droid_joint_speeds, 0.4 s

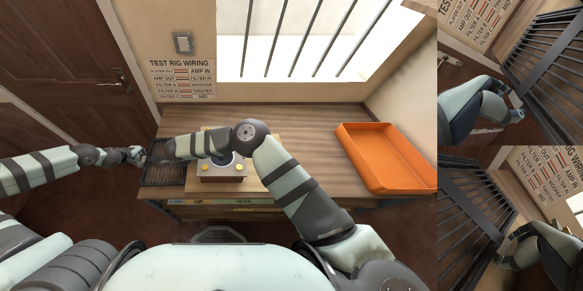R joints 98 -23 63 73 68 22 9, 476 141 28, 0 0 -100, 100 0 0, 25, tips 12 14 105, 13 64 105, 5 38 53, -9 36 47. L joints 125 70 26 114 28 22 -59, 467 365 26, -2 1 -100, -100 -1 2, 24, tips 15 -15 104, 13 -65 105, 5 -38 53, -9 -36 47. Torso joints 752. Base. Head 0 55. Camera 127 4 634, 57 0 -82, 0 -100 0

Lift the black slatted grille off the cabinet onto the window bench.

[0.33, 0.09, 0.26, 0.18, 0.20, -0.20, 0.05, 0.56, 0.000, -0.025, -0.002, 0.000, 0.026, 0.001, 0.000, -0.003, 0.013, 0.000, -0.003, 0.010, 0.55, 0.10, 0.03, 0.16, 0.56, -0.16, 0.18, 0.55, -0.002, 0.027, -0.002, -0.001, -0.025, 0.000, 0.000, 0.000, 0.013, 0.000, 0.003, 0.010, 0.001, 0.000, 0.000, 0.000, 0.00, 0.00]
